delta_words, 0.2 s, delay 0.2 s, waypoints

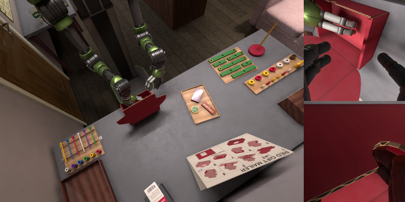R -188 1009 425, 59 81 -2, 64 -45 62, 19, tips 0 -16 144, 12 20 146, -12 20 147. L -96 896 506, -43 73 -54, 64 66 39, 74, tips 0 46 145, 12 -45 146, -12 -45 147. Base. Camera 1813, -10 91 41, 99 11 0

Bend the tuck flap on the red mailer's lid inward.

R down 7 away 2 tipaway 1 open 14t500486504i500500501m500500500 L right 25 up 30 away 5 tipnear 5 ccw 7 tipleft 19 open 1t500500500i500499500m500499500 B500500500
